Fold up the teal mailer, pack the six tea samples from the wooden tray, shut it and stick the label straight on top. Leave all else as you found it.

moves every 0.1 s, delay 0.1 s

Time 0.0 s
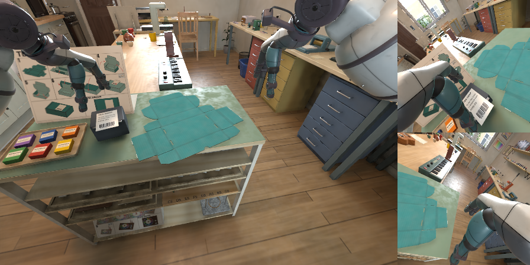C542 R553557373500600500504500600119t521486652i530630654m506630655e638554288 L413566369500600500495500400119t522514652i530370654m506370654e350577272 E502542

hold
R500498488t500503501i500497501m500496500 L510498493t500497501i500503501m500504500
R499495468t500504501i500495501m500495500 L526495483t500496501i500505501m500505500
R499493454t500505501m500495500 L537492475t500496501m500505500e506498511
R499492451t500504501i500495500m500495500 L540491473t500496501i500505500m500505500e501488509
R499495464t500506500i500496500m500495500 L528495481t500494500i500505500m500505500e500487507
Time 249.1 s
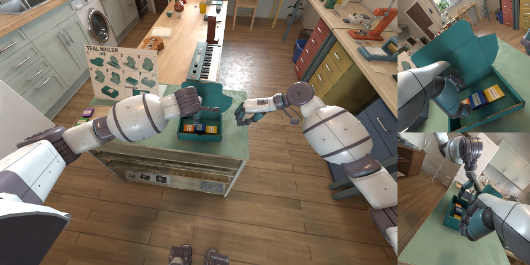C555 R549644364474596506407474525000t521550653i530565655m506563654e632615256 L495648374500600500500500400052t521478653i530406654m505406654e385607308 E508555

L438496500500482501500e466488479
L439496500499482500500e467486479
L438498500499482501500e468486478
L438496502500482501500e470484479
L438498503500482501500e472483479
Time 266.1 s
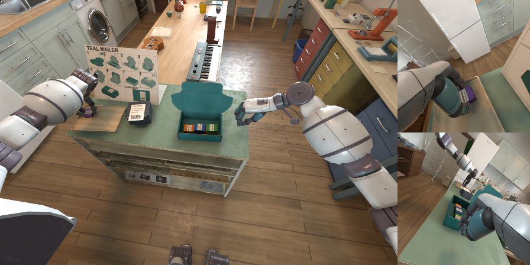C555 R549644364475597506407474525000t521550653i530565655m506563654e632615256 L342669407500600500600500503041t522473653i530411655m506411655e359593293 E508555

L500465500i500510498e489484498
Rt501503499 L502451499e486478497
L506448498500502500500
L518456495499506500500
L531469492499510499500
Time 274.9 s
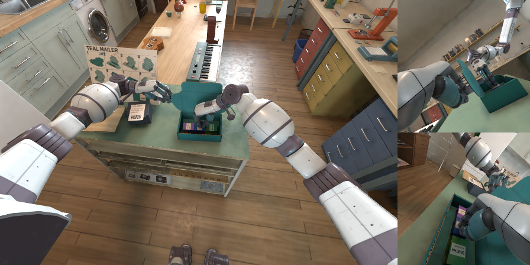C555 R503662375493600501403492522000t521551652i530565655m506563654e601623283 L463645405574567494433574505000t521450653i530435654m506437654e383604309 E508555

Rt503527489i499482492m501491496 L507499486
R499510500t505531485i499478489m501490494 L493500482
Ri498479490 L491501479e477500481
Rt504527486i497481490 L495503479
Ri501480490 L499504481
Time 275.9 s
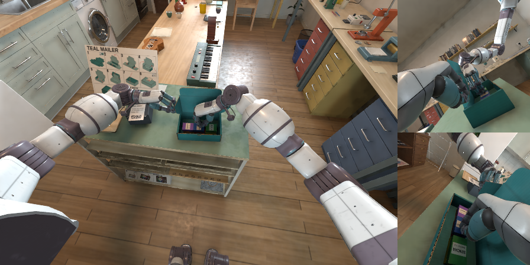C555 R503662375492600501403492522000t518554651i527564654m506562653e602622283 L469647387573568494432573505000t521450653i530436654m506437654e371607295 E508555

L514503487
L516500491
L517497496
L517493503i500502499
L517490510
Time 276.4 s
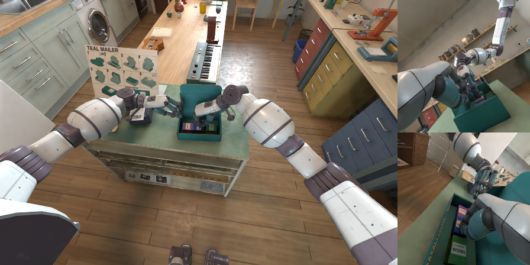C555 R503662375492600501403492522000t519555651i528564654m506562653e602622284 L476648381573568494432573505000t521451653i530435655m506438653e370608293 E508555

L516490515t501497499
L515492518e513498516
L513495520e514498517
L512498521m500499500e516499516
L510502519
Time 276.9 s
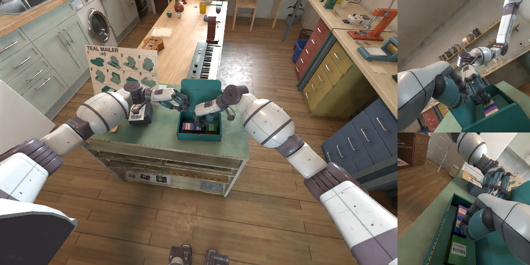C555 R503662375492600501403492522000t519555651i528564654m506562653e602622284 L484643388573568494432573506000t521450653i530435654m506438654e377608300 E508555

L508503517
L500502502
L491501480i499503499
L491503469m500499501e474500476
L500507470e481501480
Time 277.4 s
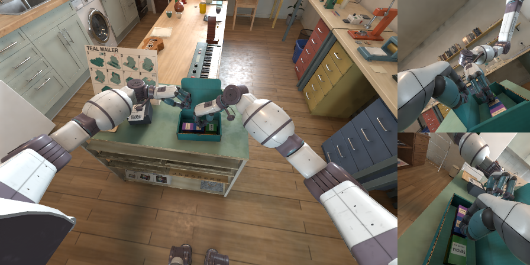C555 R503662375492600501403492522000t519555651i528564654m506562653e601622283 L486644389573568494432573506000t521450653i530436654m506437654e378609301 E508555

L504507470i500502499e484502480
L500504467e480500476
L495501473e482498480
L497500487i500502500
L499500499
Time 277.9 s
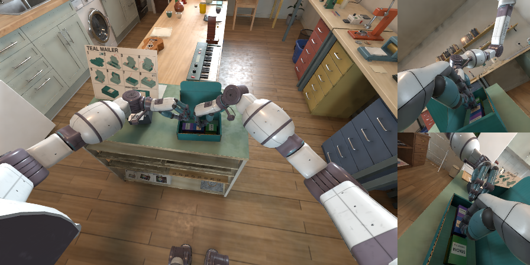C555 R503662375492600501403492522000t519555651i528564654m506562653e601622284 L485646372573569495432573506000t521450653i530435654m506437654e368609290 E508555

hold
hold
Li500502499
hold
L499502502
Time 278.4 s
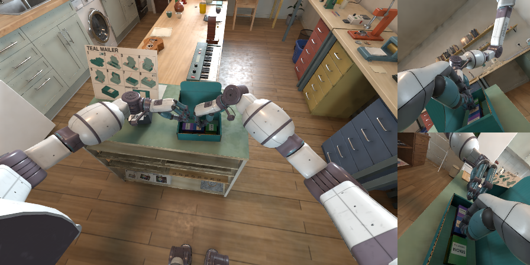C555 R503662375492600501403492522000t519555651i528564654m506562653e602622284 L485645372573568494432573506000t521450653i530436655m506437654e367609289 E508555

hold
hold
R501506500
R500491500
R502473500500499500500
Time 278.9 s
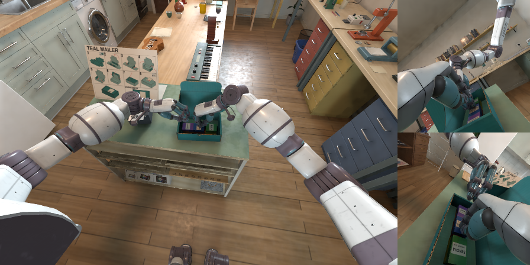C555 R503662375492600501403492522000t519555651i528564654m506562653e602622283 L485646372573568494432573506000t521450653i530436655m506437654e368609289 E508555

R512462500501499504500i500477489m501491495
R525466497502499508500 L502500500500499502500
R544481494503500513500 L511503500500498512500
R559493493503501517500 L521502503500496523500
R566501493503501519500 L525502504500494528500
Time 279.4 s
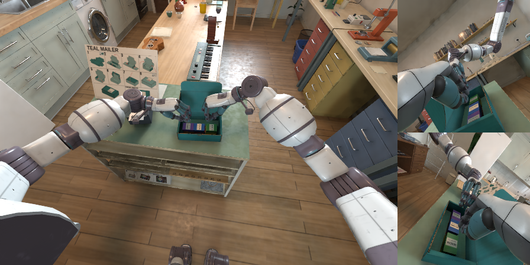C555 R517647374478597505405478520000t520556651i531563654m506562653e612620278 L488646372564576495424565504000t521450653i530436655m506437654e367606291 E508555

R565502494503501519500 L525503504500494528500e501458536
R561503497503501519500t505522490i498482492m500493497 L524505504500494528500
R557503502503500519500t503515493i498487494m499496498 L523507505500494528500
R543505518503497517500t502508496i497493497m499498499 L519518503500495523500
R529504537502495515500t500498500i495503501m499500500 L514526503500497516500
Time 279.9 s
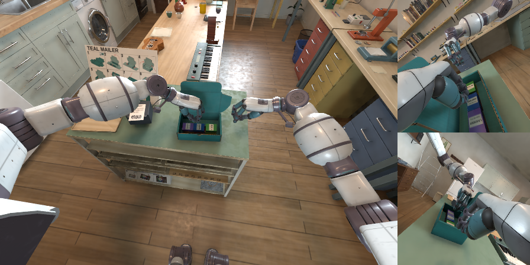C555 R547647373446583512419445518000t520558650i534559653m505563654e622625258 L498651375518598500402518495000t521450653i530435655m506437654e371587311 E508555

R513503547501493513500t501493502i498504502m500502501 L506527502500499508500
R504503549501492510500i500503502 L500520501
R496502544501493508500t501494501 L498515500
R486500534501495506500i501502501 L499513499
R476501522501496503500 L500512498t501495499i500504499m500501500
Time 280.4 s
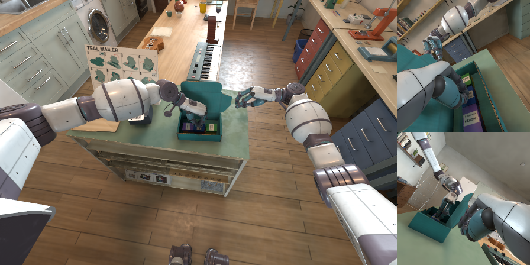C555 R551647396428569506431428506000t519553651i532564656m505565655e606620283 L501662376507600501401507493000t521450652i530435655m506437654e378588316 E508555

R466501511t501501500i500498499m500499500e484499513 Lt502483494i499512495m500505497e501502501
R467500501t503515495i499489495m500495498 L501512499t504472488i499520491m501509495
R485499490t504527488i498482491m501490495 Lt505469485i498522489m501510494
R502498483t504527487i497482490m501490494 Lt505471486i501521490
R507500479t503516492i496491495m501494496
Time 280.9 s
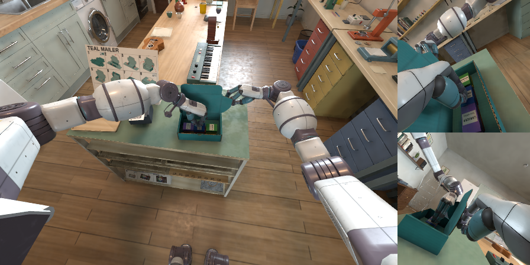C555 R539646397427568504432427504000t520561648i535555652m504563654e598620290 L501662376507600501401507493000t519447651i527436654m507438653e378587317 E508555

R504502478t501504498i498501500m501497498 Lt506471486
R500503480t502496501i502502501m502498499
R496504483t500489504i501507504m502500501
R494505486t499487504i501508504m501501501 Lt507470486i503522489
R491505487e504507486
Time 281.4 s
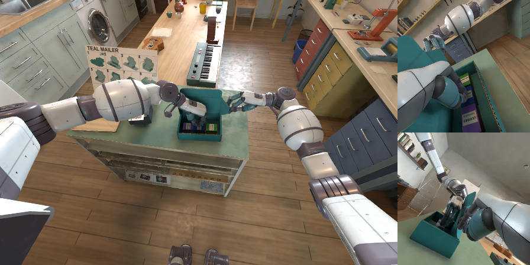C555 R538647386427568505432427504000t519562647i532558653m504564654e604626277 L501662376507600501401507493000t519447651i526436654m507439653e378587317 E508555

R489504487t498488503i502508503
R487504487t498488502i503508502 Li500522490
R485504488t499495501i501503501m500501500
R483502491t500501501i499499500m501500500
R483498496t501505500i498496499m501500500
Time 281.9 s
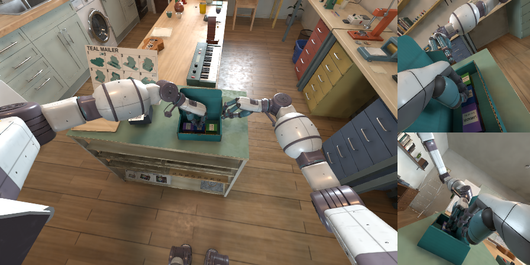C555 R532649378427568505432427505000t518552649i534565656m505563654e604630270 L500662376507600501401507493000t520446651i531437654m507439653e378587317 E508555

R483495503t502505500i498496498m501499500 Lm500508496
R484492511t502506499i498496498
R485491516t502506499i498496498m500498499
R487492520t502502500i499501499m500500499
R490495522t501499501i500503501m500501500
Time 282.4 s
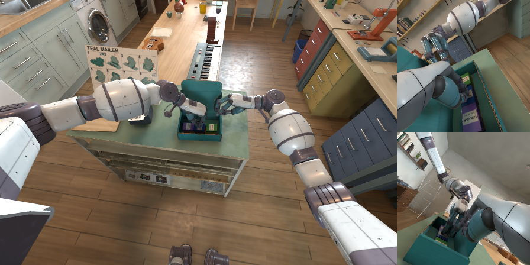C555 R524645382427568505432427504000t518553651i531560654m505563654e601631273 L500662376507600501401507493000t520446651i531437654m506439653e378587317 E508555

R491498522
R493501521t501499500e491491519
R494503519e492491517
R498503509
R504502486i501502500
